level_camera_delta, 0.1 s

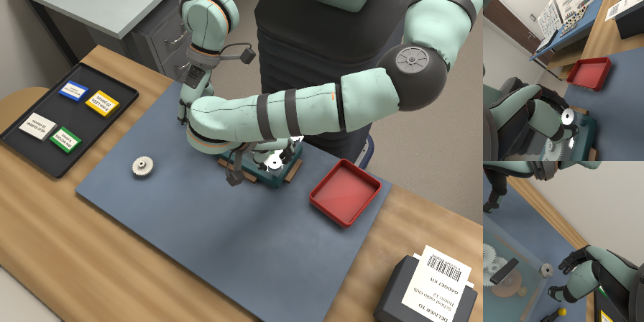R -145 618 474, 1 100 0, -64 0 -77, 33, tips 12 16 104, 18 62 105, 4 63 105. L 3 640 361, 0 100 0, -92 0 -40, 31, tips 13 -17 104, 18 -61 105, 4 -61 106. Base. Camera 1558, -8 86 50, 100 10 0

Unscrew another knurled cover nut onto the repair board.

R506503486500517500499t500500500i500500500m500500500 L500499500499504499501t500500500i500499501m500499499 B500500500
